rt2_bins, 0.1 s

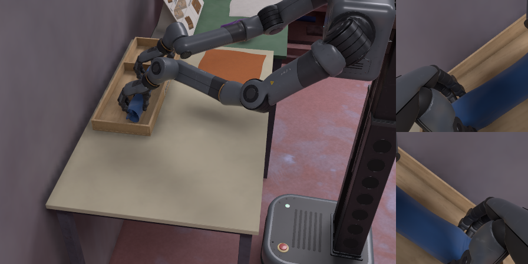R 756 -84 50, 8 4 -100, 100 5 8, 44, tips 16 10 124, 26 70 125, 6 71 126, -14 63 121. L 746 99 49, 7 -3 -100, -100 -5 -7, 44, tips 16 -14 124, 26 -74 125, 6 -75 125, -14 -67 121. Base. Camera 227 1426 1120, 16 -75 -65, -98 -21 0

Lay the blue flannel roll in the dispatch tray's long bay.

0 132 129 125 128 128 128 177 128 128 128 128 128 128 128 128 128 128 128 128 133 129 124 128 128 128 178 128 128 128 128 128 128 128 128 128 128 128 128 128 128 128
